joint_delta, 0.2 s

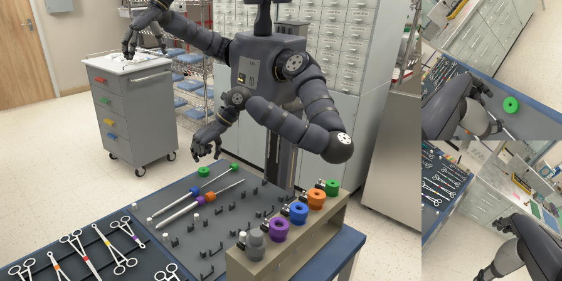R joints 121 14 -79 81 82 -98 67, 541 6 393, 0 0 -100, 100 0 0, 96, tips 15 -12 123, 21 106 124, 4 106 125, -13 107 122, -28 104 102. L joints 38 55 -34 130 54 -83 32, 465 204 82, -1 0 -100, -92 38 1, 30, tips 15 -16 124, 15 -77 125, 6 -44 74, -9 -40 66, -21 -39 59. Torso joints 653. Base. Camera 924 927 590, -49 -74 -46, -83 56 -3

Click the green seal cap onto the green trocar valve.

R500499500500500500501500 L499466471496458496515499t500500500m499500500r500500499l500500500 B500500500
